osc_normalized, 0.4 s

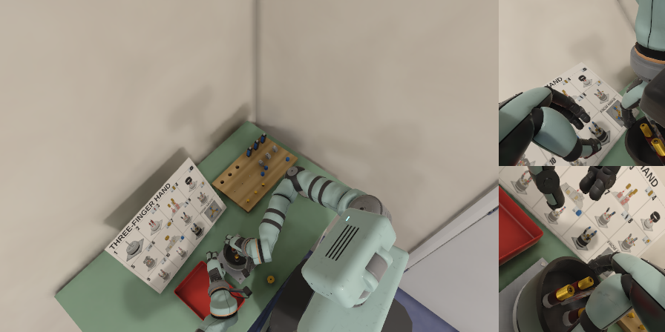R 387 -33 887, 1 -1 -100, 99 -14 1, 81, tips 13 -21 98, 18 95 100, 4 94 104. L 407 51 972, 29 -47 -83, -79 37 -48, 24, tips 13 -21 104, 18 -58 105, 4 -58 105. Base. Camera 130 259 2086, 30 -44 -85, -84 -54 -1

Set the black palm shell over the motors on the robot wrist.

[0.001, 0.002, -0.038, 0.000, 0.000, 0.000, -1.00, 0.000, 0.000, 0.000, 0.000, 0.000, 0.000, 0.000, 0.000, 0.000, 0.000, 0.000, 0.000, 0.000, 0.000, 0.000, 0.40, 0.000, 0.000, 0.000, 0.000, 0.000, 0.000, 0.000, 0.000, 0.000, 0.000, 0.000, 0.000]
